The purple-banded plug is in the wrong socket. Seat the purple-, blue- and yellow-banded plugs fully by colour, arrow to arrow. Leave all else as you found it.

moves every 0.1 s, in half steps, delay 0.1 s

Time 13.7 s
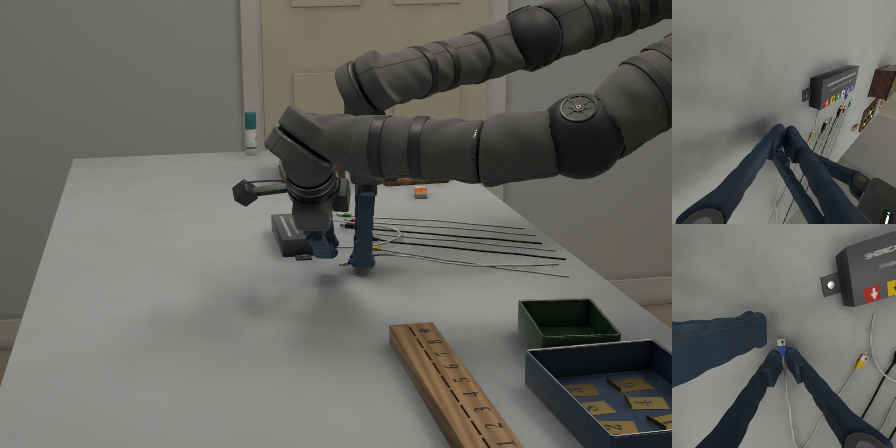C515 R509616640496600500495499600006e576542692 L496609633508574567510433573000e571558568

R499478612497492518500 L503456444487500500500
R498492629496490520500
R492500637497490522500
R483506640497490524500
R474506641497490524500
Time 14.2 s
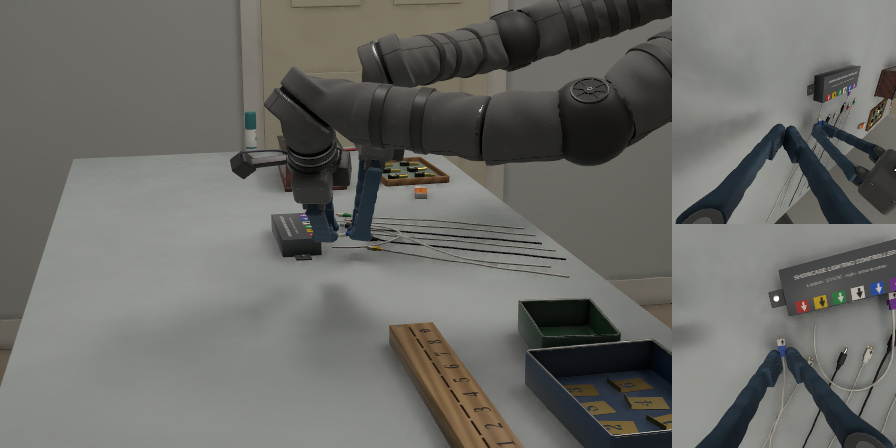C515 R508613661482598498489500599006e573546723 L497602624508578562510438578000e572552561

R469506638496490527500
R469508632495490525500
R471510619497490522500
R474520588499492517500
R475530559500496513500
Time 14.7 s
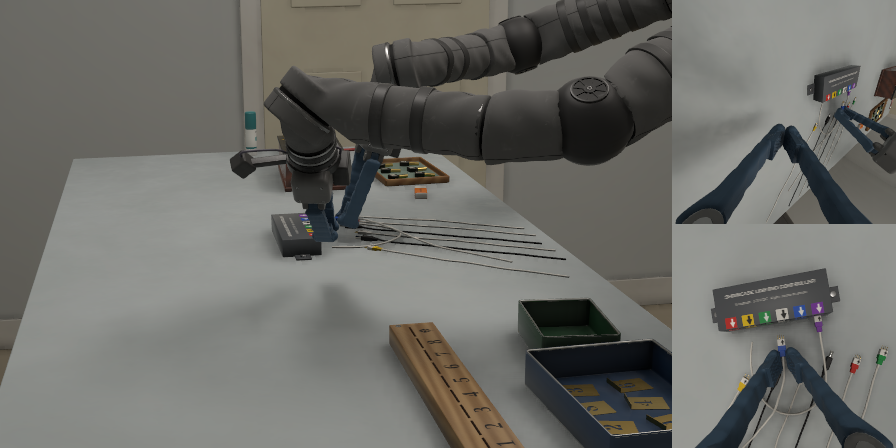C515 R503614686468594494483500599006e580550749 L497602624508578562510438578000e572552561

R478528528
R479520513
R484508503
hold
hold
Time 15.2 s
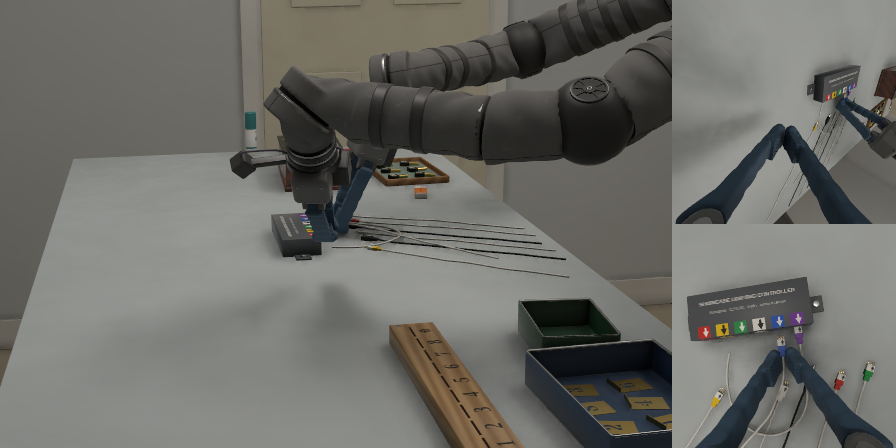C515 R499618691464593494482500598006e583553753 L497602624508578562510438578000e572552561

hold
hold
R496500501500498500500
R494500500502496499500
R492500501
R491498499
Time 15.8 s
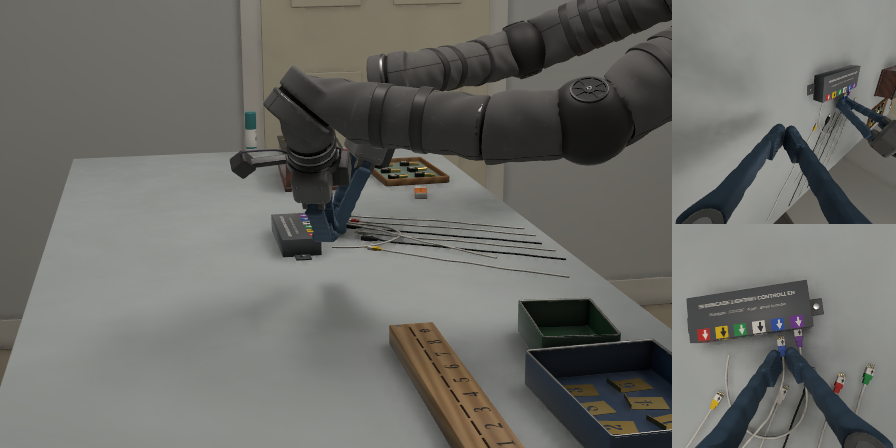C515 R498618691464593494481499598006e583553752 L497602624508578562510438578000e572552561

R491498499
R489498499
hold
R493498498
hold
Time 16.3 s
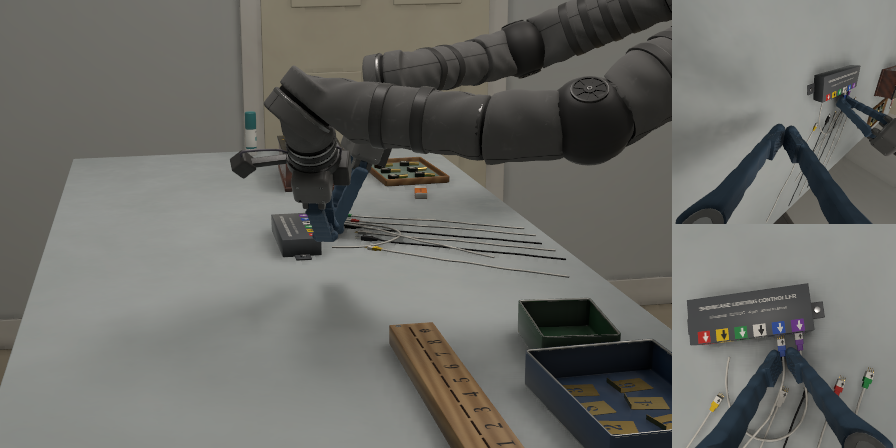C515 R497618691464593494480499598006e582552751 L497602624508578562510438578000e572552561

hold
R491498499499502504500
R489498497
R486498496
R484498497
hold
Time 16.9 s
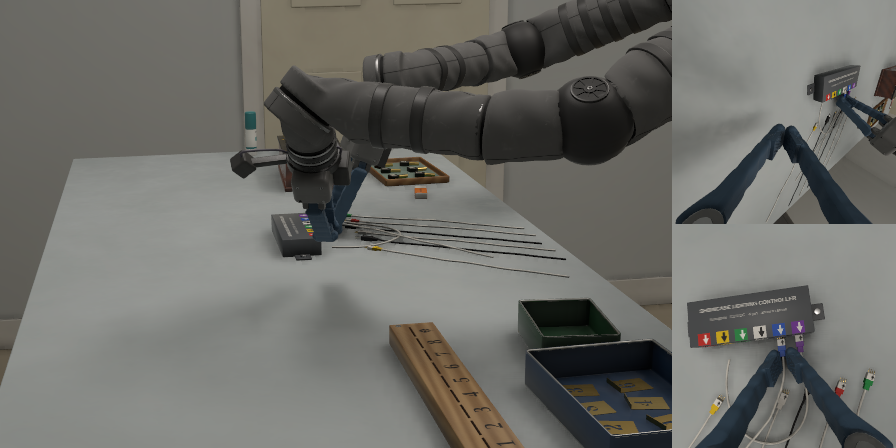C515 R496618691463593494481498598006e582552751 L497602624508578562510438578000e572552561

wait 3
R496498499
R500500500
hold
hold
R500500500501500502500
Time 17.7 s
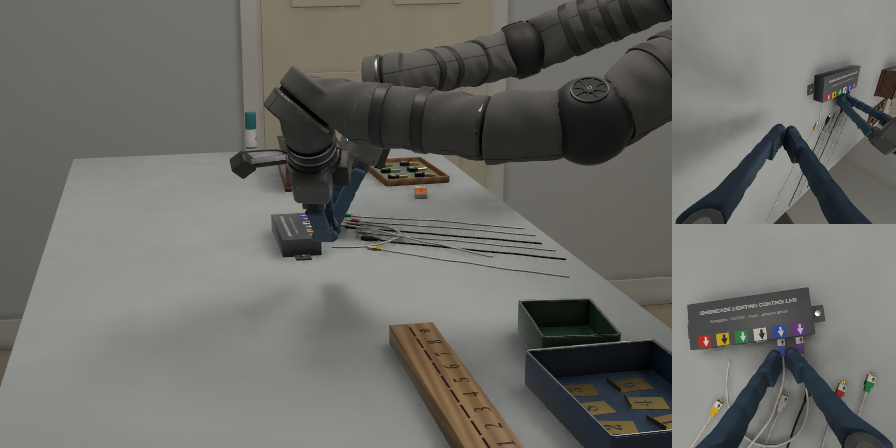C515 R496618691463593494481498598006e582553750 L497602624508578562510438578000e572552561

hold
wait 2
R501500497
R502500493500500500510
R502500493500500500507
hold
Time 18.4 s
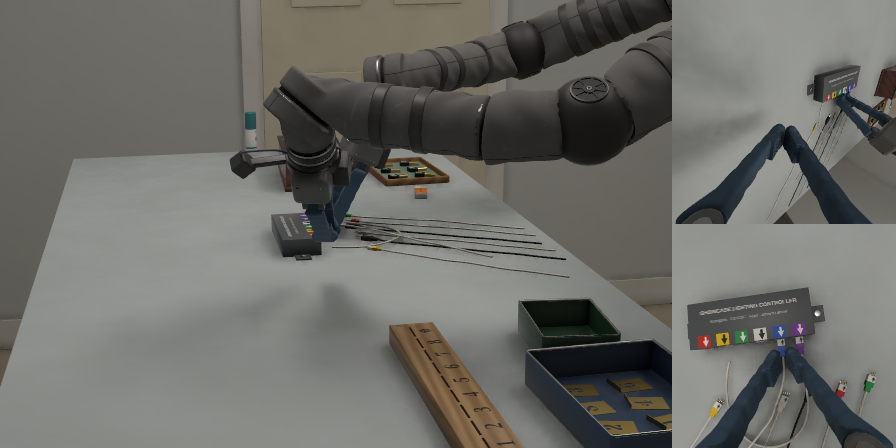C515 R496618691462592495481498598006e582553751 L497602624508578562510438578000e572552561

hold
hold
R500500500
R500496500 L501500502498500501516
R501474497497500499500 L509504516492504502500
R503452495495496497487 L517508534485510505500
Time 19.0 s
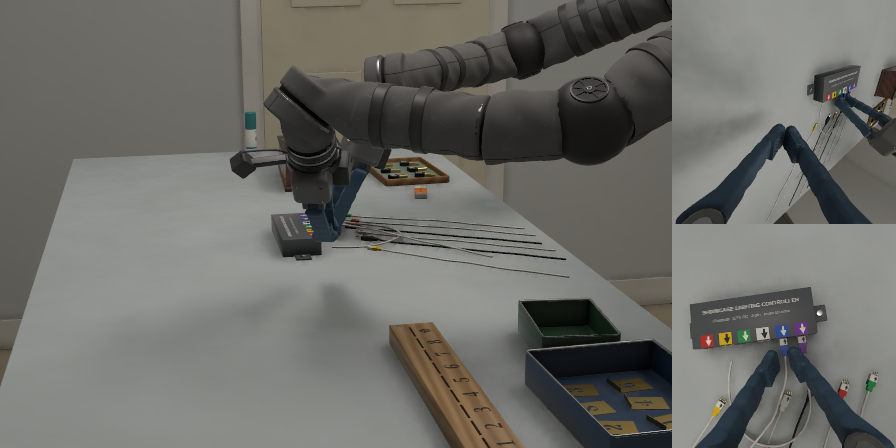C515 R496618690462592494481498598013e582553750 L497602624508579561510438578000e572552561

R508446485485488494500 L531512557475516506500
R513456477473480490500 L539516576467520509500
R519474467464474486500 L545520586461522511500
R521484462459470484500 L549520591458524512500
R522492459459470484500 L549520591458526512500
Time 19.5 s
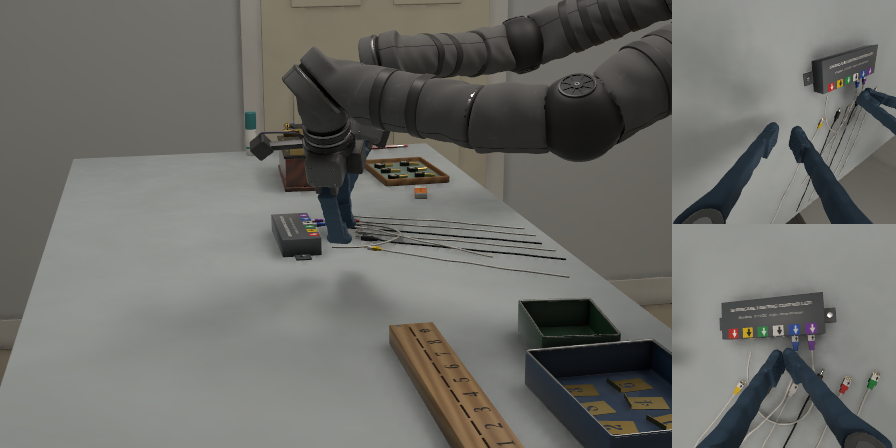C515 R498610686468592479472512595000e582551753 L503605636509589545521454586016e570552565

R524494458456468483500 L549518593458526512500
R524494458456468483500 L549518593458526512500
R524496458456468483500 L549518593458526512500
R524498458457470485500 L549524591458524512500
R524498458457470485500 L545530586459524511500
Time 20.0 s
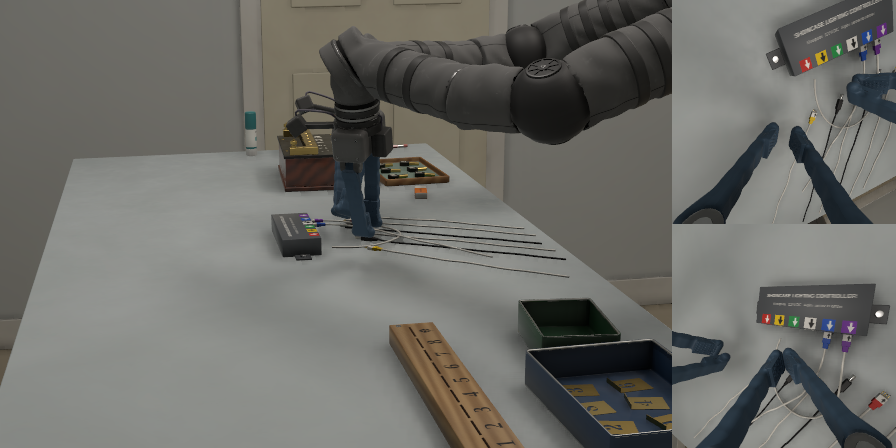C515 R503609678486585449456541580000e584554753 L512608653507598518539481590016e564549578

R526504456457470485500 L536538570467518509500
R526508451459470484500 L527544550477514506500
R526522450467476488500 L513536527
R524532452476482491500 L509522514
R516528465
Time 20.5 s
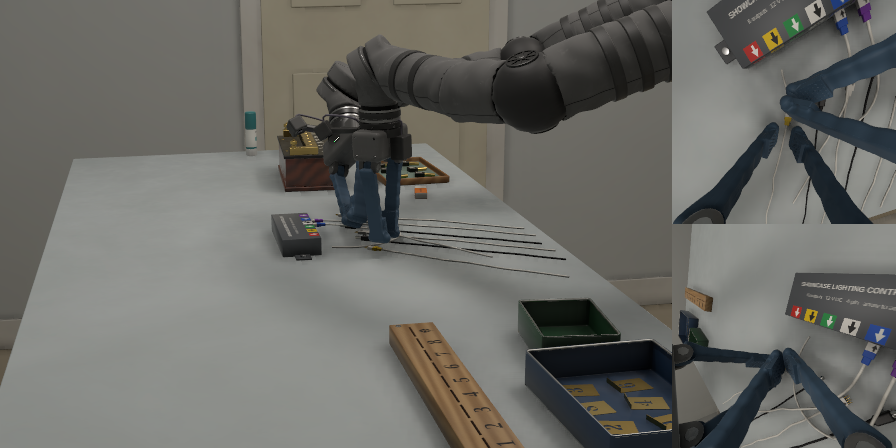C515 R507611670506569428448563557000e583559744 L518615665503600499549499587016e562549595

R508518480
hold
R501504497
hold
hold
R504508499 L500510500
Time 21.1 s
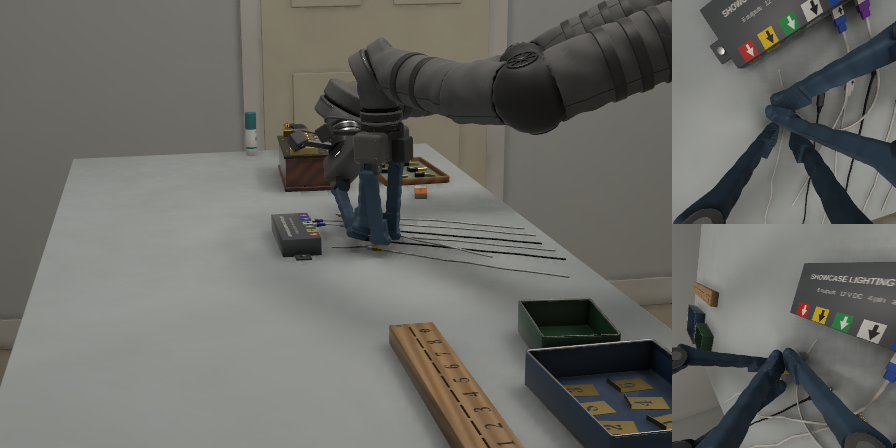C515 R509614666509566426448566553000e582561739 L519616665503600499549500587016e562549596

R506516498 L500518500
R508520498 L500524500498500501500
R506520498 L500524500
R502516499
R500512500 L499510498500500500500
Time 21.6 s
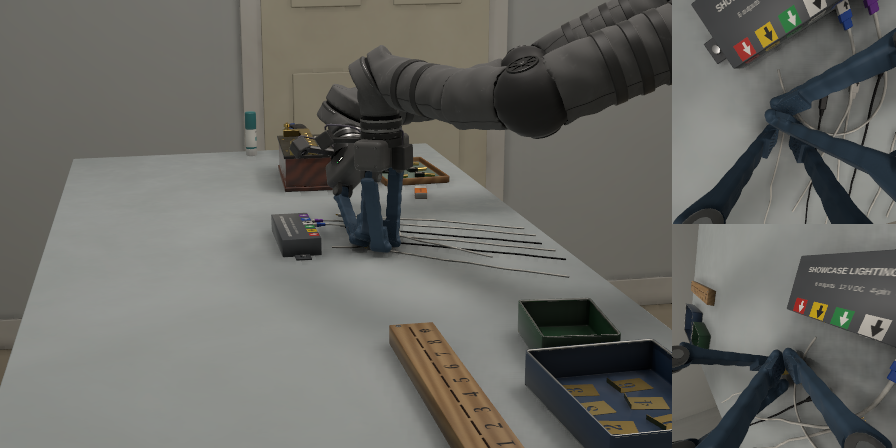C515 R510617666509566426448566553000e583562739 L519619665503600498549500587016e562551596

R500510500
hold
hold
hold
R503508497
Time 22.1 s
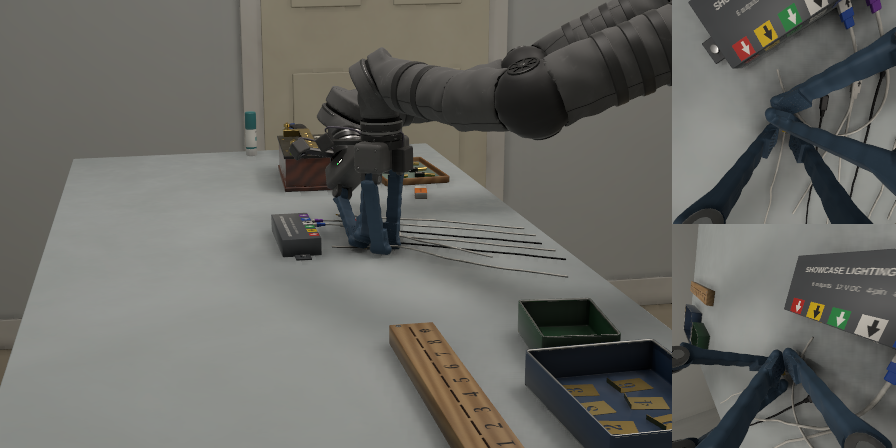C515 R509617666508566426448566553000e583562739 L519620665503600498549500587016e562551596

R503510497
hold
hold
hold
L499502498500500500492
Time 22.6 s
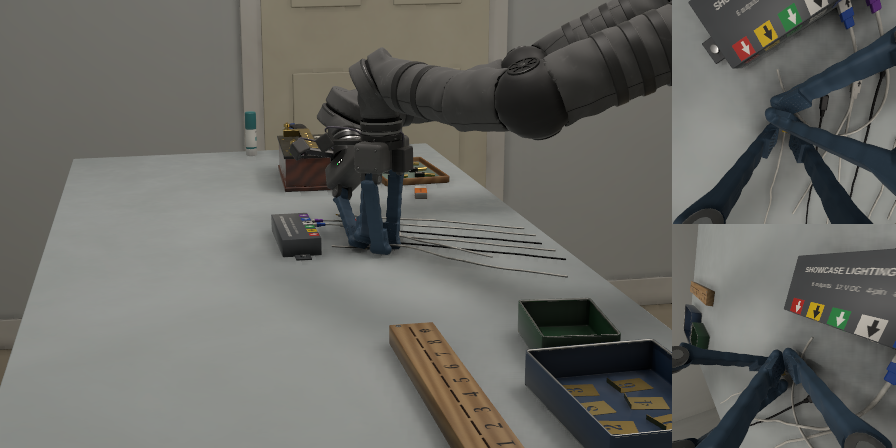C515 R509617666508566426448566553000e583562739 L519620665503600498549500587016e562551596

L499502498500500500492
L499502498500500500492
hold
L500502500500500500493
hold
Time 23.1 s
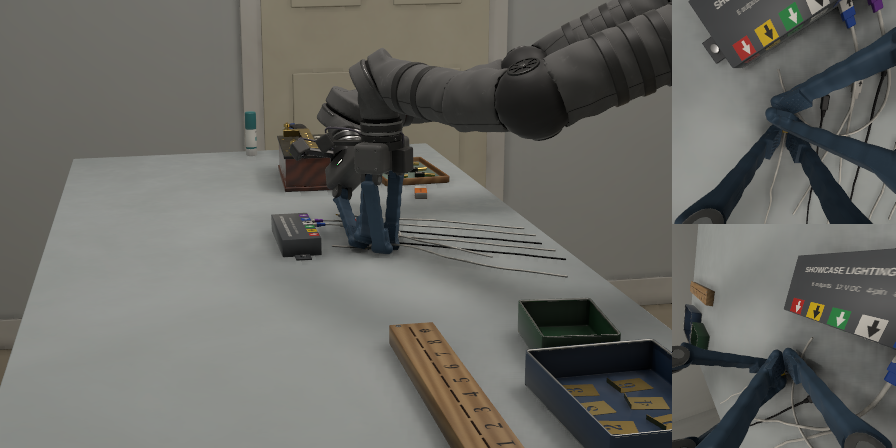C515 R509617666508566426448566553000e583562739 L519620665503600498549500587007e562551596

R503506501
R496488514
R489468531504502499500 L498498501500498500500
R487446563510508497500 L496480501500496500500
R488430592518514496500 L493462504499490503500
R495428615527520493500e511450604 L487454511500480506500
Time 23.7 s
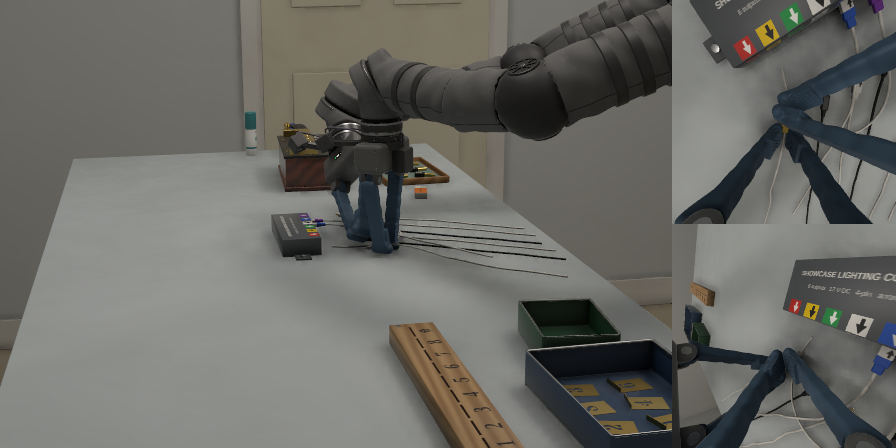C515 R508614670508568427448566555000e583560741 L518620665503600498549500587006e562551596

R499428626533524491540 L480462515501470510500
R503430632535526491500 L473476519502460514500
R506432633535528491500 L469488521503456516500
R506432633535528491500 L467496521503454516500
R504434629535526491500 L467500521503454516500
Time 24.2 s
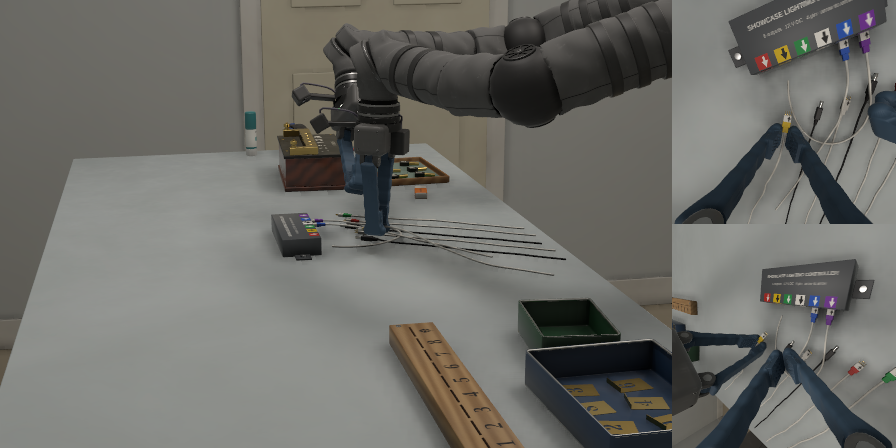C515 R508601692501581441461555574003e586550761 L515613667497600499531502595006e561547597

R503442613531524492500 L468502523503454516500
R503454592525518494500 L468504523504454518500
R503470560517512494500 L466506519504454518500
R502484533510506497500 L466510519503456516500
L469520514502466514500
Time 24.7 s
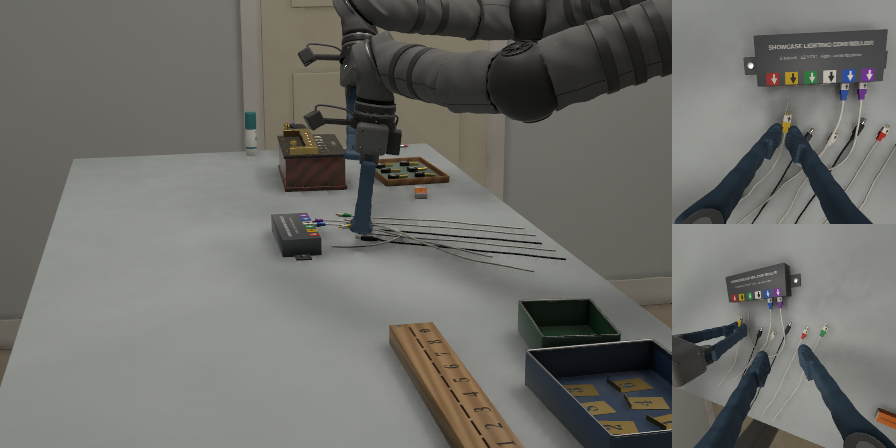C515 R509590713497590457476541588040e588539771 L509614672487599498501502600006e561547601

L471528509501476510500
L476524504502486506500
L479516501
hold
hold
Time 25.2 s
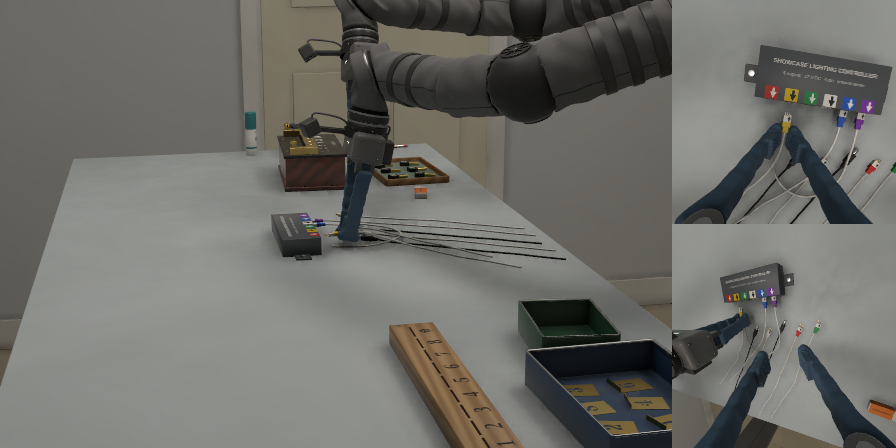C515 R509590715497591459477539589040e588538772 L503617673481598497484500599006e561548606

hold
hold
L496502499499498509500
L491504499498496513500
L489504497498496513500
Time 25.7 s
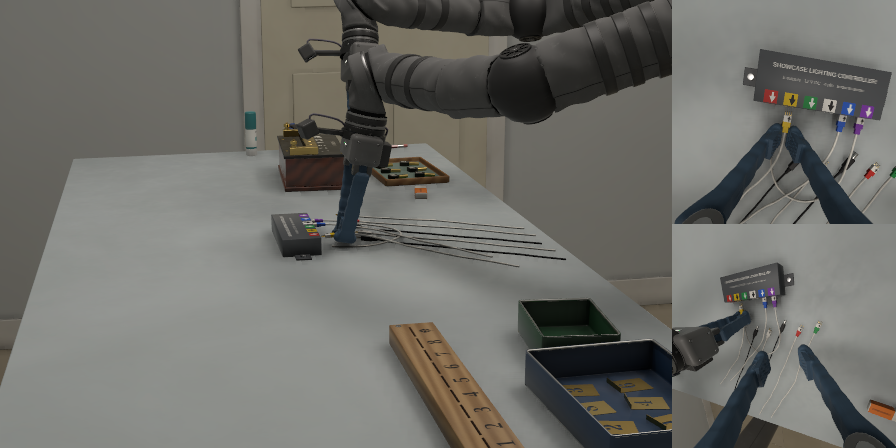C515 R509590715497591459477540589040e588538772 L502618673480598497483500599006e561548606

L489502497499498509500
L489500497
L489498497
hold
hold
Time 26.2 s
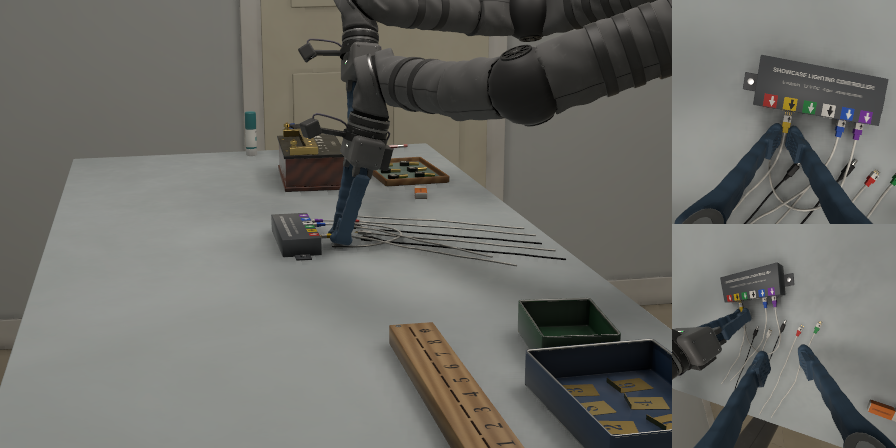C515 R509589715497591459477540589040e588538772 L501618673475597496482500598006e562548606

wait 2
L497498497
L499498498500502500500
L497498497
L495498497
hold
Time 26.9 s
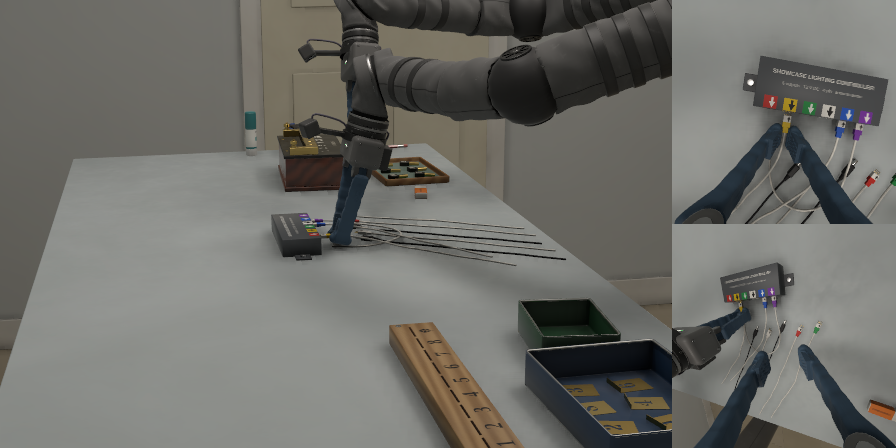C515 R509590715497591459477540589040e588538772 L500618673475597496483500599006e561548606

L493498498
hold
L495498497500500500500
hold
L495498497
hold
L492498496
L488498495500502500500
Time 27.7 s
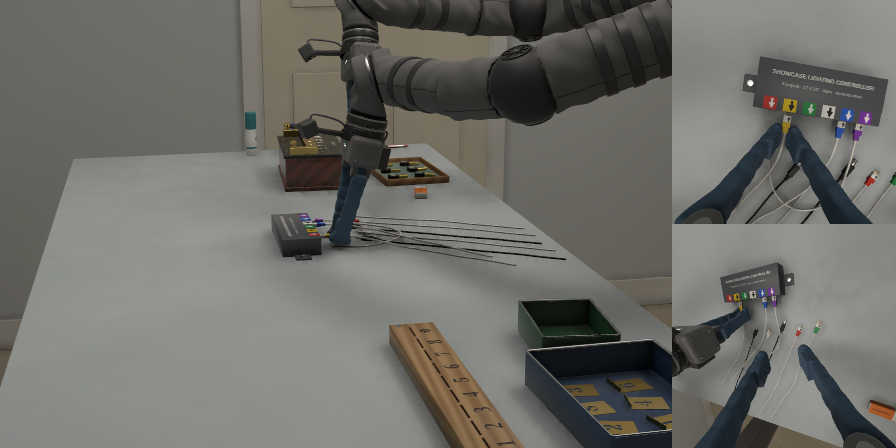C515 R509589715497591459477540589040e588538772 L500618673476597496483500599006e561548606

hold
L486498496
hold
L488498495
hold
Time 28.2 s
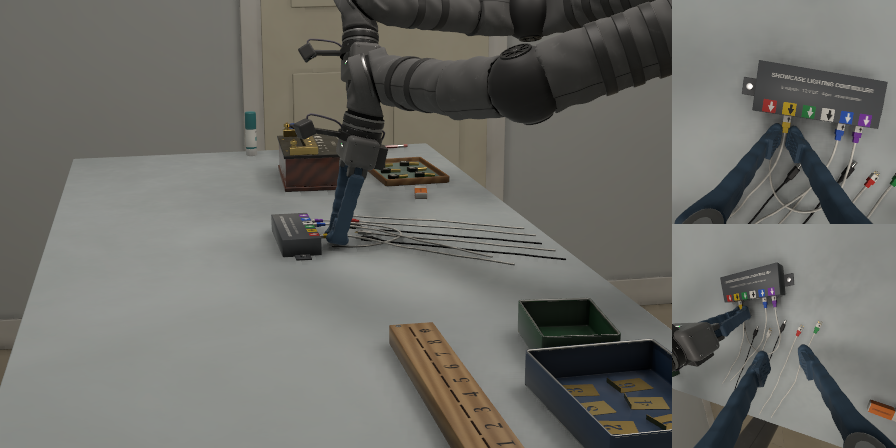C515 R509589715497591459477540589040e588538772 L499618673477597497484500599006e561548606

hold
L497498497
L501500497
hold
hold
L502500499
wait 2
L502500499499500498510
L502500499499500498507
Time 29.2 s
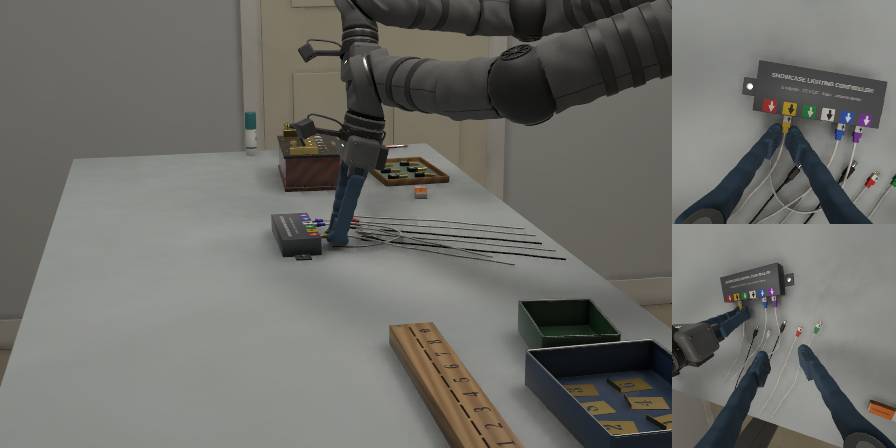C515 R509590715497591459477540589040e588538772 L499618673476597497484500599006e561548606

hold
hold
hold
hold
L499488498
L501468496
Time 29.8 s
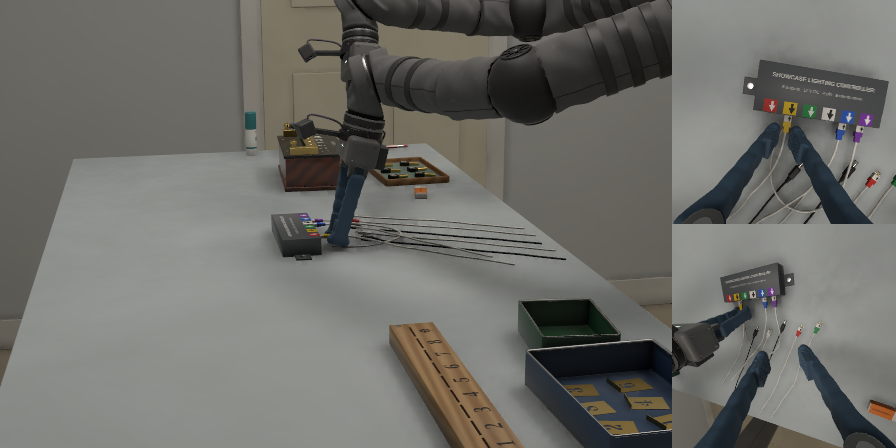C515 R509590715497591459477540589040e588538772 L499618673477597496484500599013e561548606

L503444482500500500527
L508428460
L512418435
L516416415
L520418405
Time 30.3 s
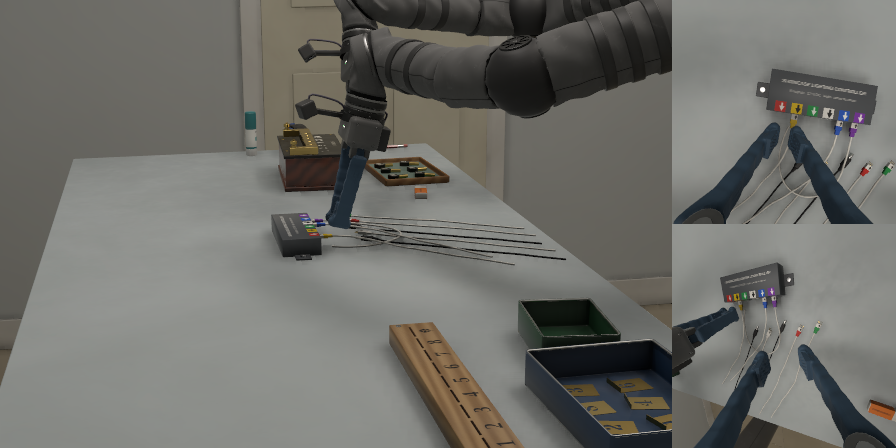C515 R509590715497591459477540589040e588538772 L500609668476597497484500599018e560544599

L518418401
L519426410
L515438424
L512456446
L507474468
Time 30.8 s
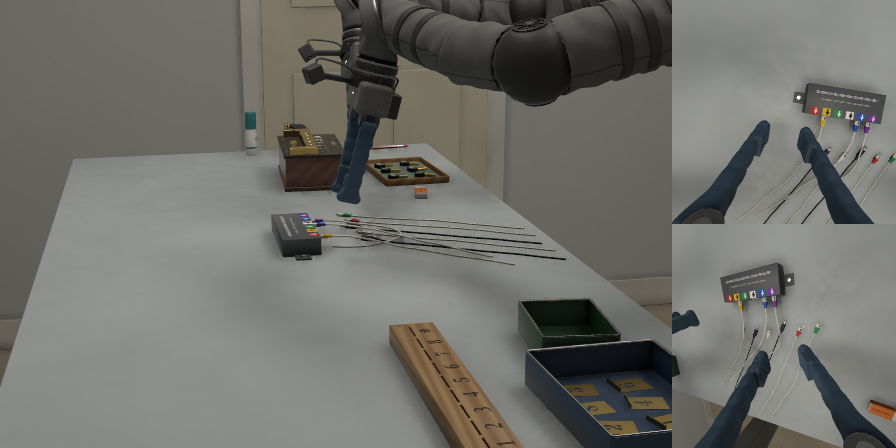C515 R509590715497591459477540589040e588538772 L503594651476597497484499599040e560538580

hold
hold
hold
hold
hold
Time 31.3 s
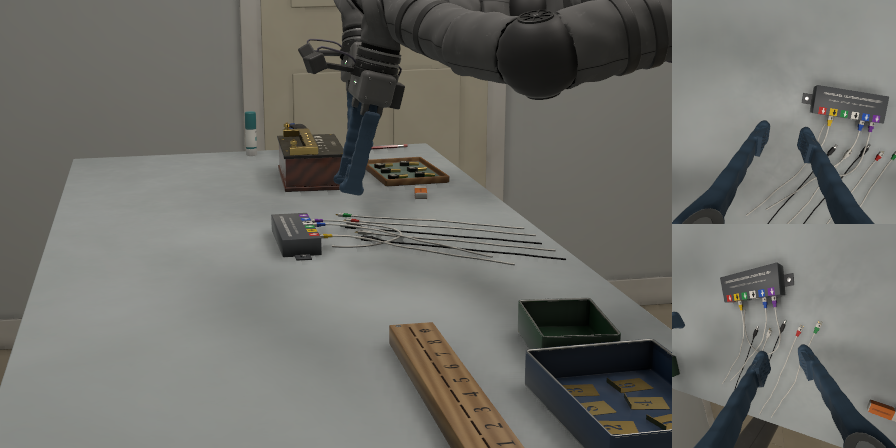C515 R509590715497591459477540589040e588538772 L504590647477597496484500599040e560535577

hold
hold
hold
hold
hold
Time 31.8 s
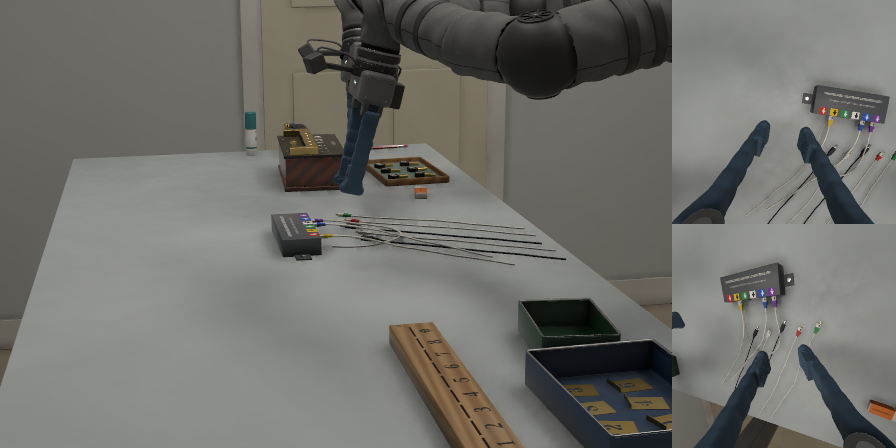C515 R509590715497591459477540589040e588538772 L504590647477597496484500599040e560535577

hold
hold
hold
hold
hold
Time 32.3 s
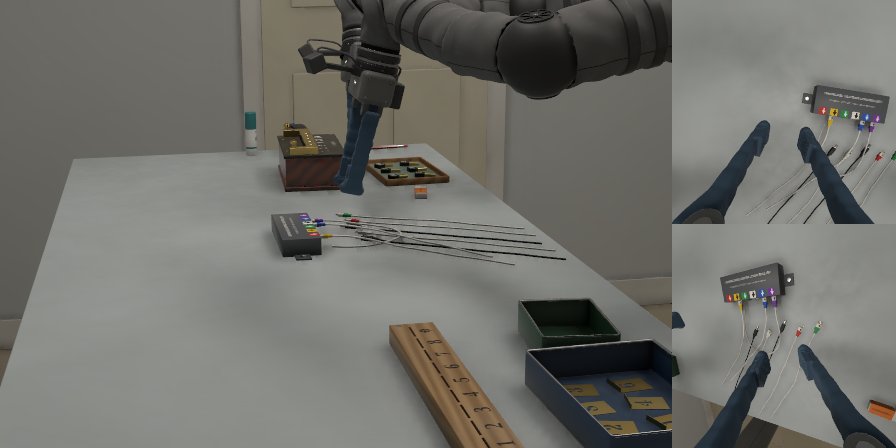C515 R509590715497591459477540589040e588538772 L504590647477597496484500599040e560535577

done
